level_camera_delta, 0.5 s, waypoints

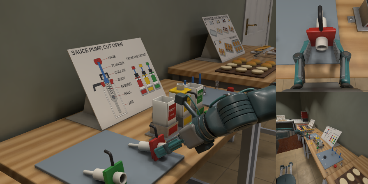R 73 379 722, -63 62 47, 60 0 80, 50. Base. Camera 425, 0 29 96, 100 1 0

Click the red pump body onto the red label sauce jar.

R500500500500500500454 B500499500
